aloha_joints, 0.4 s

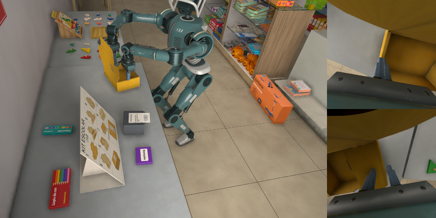R joints 94 26 -91 80 -86 92 -129, 528 -119 109, 0 0 -100, 4 -100 0, 32. L joints 100 28 -102 85 99 -83 58, 516 121 90, 2 0 -100, 4 -100 0, 0. Torso joints 287. Base. Camera 987 1356 972, -40 -65 -65, -88 47 7
[1.738, 0.485, -1.775, 1.477, 1.722, -1.452, 1.009, 0.00, 1.645, 0.455, -1.580, 1.388, -1.505, 1.611, -2.243, 0.29, 0.287, 0.000, 0.000, 0.000]

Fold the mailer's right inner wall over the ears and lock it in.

[1.711, 0.479, -1.790, 1.470, 1.709, -1.428, 1.007, 0.00, 1.585, 0.432, -1.612, 1.373, -1.550, 1.554, -2.237, 0.29, 0.286, 0.000, 0.000, 0.000]
